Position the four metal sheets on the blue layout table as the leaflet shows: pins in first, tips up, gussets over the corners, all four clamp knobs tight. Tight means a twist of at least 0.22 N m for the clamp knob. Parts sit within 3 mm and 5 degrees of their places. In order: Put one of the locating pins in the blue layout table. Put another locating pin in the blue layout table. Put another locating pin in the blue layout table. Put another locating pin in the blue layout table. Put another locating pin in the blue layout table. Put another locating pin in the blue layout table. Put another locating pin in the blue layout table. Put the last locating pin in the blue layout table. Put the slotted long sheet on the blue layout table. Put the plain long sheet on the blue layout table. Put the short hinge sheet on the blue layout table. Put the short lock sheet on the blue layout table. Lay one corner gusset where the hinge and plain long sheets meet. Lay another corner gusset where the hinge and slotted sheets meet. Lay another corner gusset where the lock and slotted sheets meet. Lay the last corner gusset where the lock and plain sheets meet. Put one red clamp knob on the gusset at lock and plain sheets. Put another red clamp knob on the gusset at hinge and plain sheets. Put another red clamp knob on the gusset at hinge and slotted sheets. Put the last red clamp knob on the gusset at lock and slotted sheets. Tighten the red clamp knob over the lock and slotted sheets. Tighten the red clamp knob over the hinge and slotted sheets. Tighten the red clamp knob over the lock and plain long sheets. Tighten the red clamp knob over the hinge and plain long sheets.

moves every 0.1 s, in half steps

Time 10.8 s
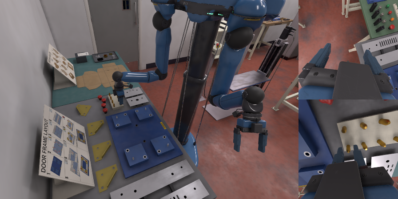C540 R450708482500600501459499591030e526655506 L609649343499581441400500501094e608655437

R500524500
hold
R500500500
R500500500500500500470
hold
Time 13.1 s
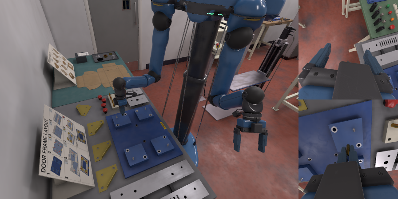C540 R461693437499600501459499591010e511654495 L609649343500581441400500501094e608655437

R528500375
R530500377
R531500375
R530500374
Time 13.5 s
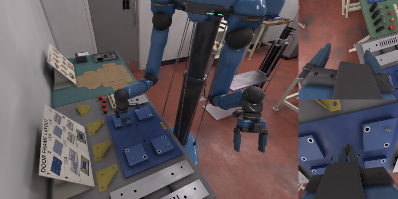C540 R467693409500600501459499591010e505650477 L609649343500581441400500501094e608655437

R527502377
R526504384
R522514404
R518526429
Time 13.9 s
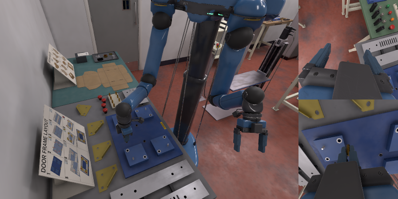C540 R473694385500600501459499591010e502640458 L609649343500581441400500501094e608655437

R510534459
R503534484497500500500
R500522497
hold
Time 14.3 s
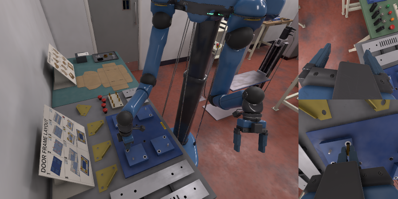C540 R474701379500600500459500591010e502638454 L609649343499581441400500501094e608655437

hold
R500500500
hold
R498500499
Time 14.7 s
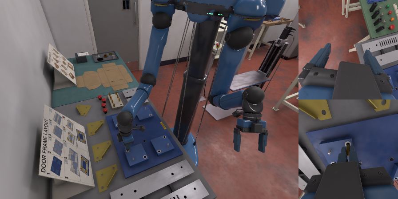C540 R474701379500600500459500591010e502638454 L609649343499581441400500501094e608655437

R497500497
R498504499
R500508500
R500510500
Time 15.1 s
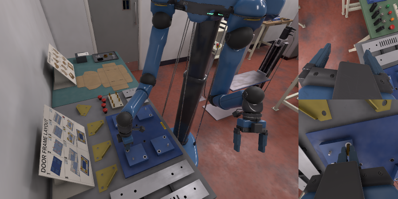C540 R474702379500600500459500591010e502637453 L609649343499581441400500501094e608655437

R500510500
R500510500498500499500
R500510500
R500510500
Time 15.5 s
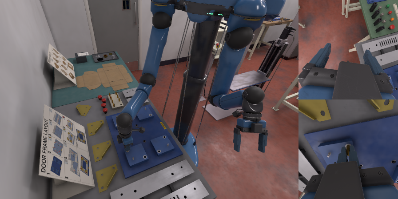C540 R474704379500600500459500591010e501637453 L609649343499581441400500501094e608655437

R500510500
R500510500
R500510500
R500510500
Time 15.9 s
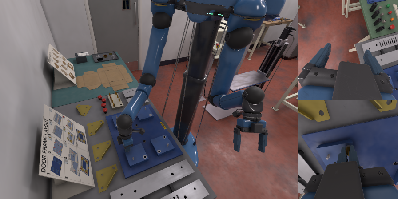C540 R474707379500600500459500591010e501637453 L609649343499581441400500501094e608655437

R500510500
R500510500
hold
R500506500
